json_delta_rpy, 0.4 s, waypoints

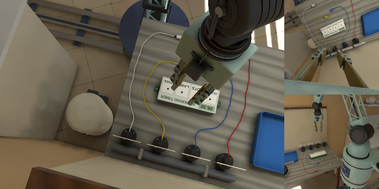R 191 -607 380, -6 -19 -98, 86 -50 5, 48. Base. Camera 114 -778 1036, -5 19 -98, 97 25 0

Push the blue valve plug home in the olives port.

{"arm": {"position": {"x": 74.8, "y": 74.3, "z": -100.9}, "rotation": {"roll": 3.2, "pitch": 14.7, "yaw": -20.3}, "grip": 0.19}, "base": {"forward": -0.1, "left": 0.0, "turn_left": 0.0}}
